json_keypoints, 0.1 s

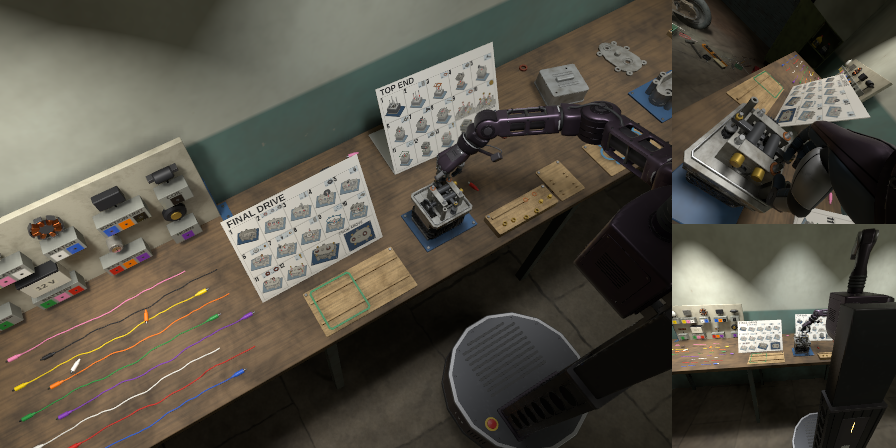R 529 73 180, 2 -2 -100, 9 100 -2, 11, tips 14 23 91, 14 55 92, 6 37 61, -8 34 54, -18 34 48. Base. Camera -44 699 1407, 44 -20 -88, -49 -87 -5
{"arm": {"points": [526.7, 75.2, 299.9, 527.9, 57.7, 180.2, 530.6, 88.1, 179.7], "thumb": [14.0, 22.7, 91.1], "index": [14.4, 55.0, 91.8], "middle": [5.7, 36.8, 61.2], "ring": [-8.0, 33.5, 53.9], "little": [-17.9, 33.9, 47.8]}, "base": [0.0, 0.0, 0.000]}

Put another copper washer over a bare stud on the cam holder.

{"arm": {"points": [526.0, 75.3, 308.3, 527.2, 57.9, 188.6, 529.9, 88.3, 188.1], "thumb": [14.1, 22.7, 91.0], "index": [14.5, 54.9, 91.8], "middle": [5.7, 37.2, 61.0], "ring": [-8.0, 33.6, 54.7], "little": [-17.8, 34.0, 48.3]}, "base": [0.2, 0.1, 0.000]}
